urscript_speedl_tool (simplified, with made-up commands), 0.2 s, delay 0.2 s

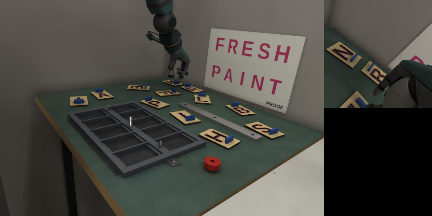R 68 223 904, -12 99 5, 80 6 60, 9, tips 16 30 124, 16 64 125, 6 44 74. Base. Camera 285, 2 36 93, 100 -5 0

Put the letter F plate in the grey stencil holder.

speedl(in_tool([0.000, 0.001, 0.004, 0.00, 0.00, 0.00]), a=5)
rq_move(230)
set_thumb([0.000, 0.000, 0.000])
set_index([0.000, 0.000, 0.000])
set_middle([0.000, 0.000, 0.000])
set_base([0.000, 0.000, 0.00])
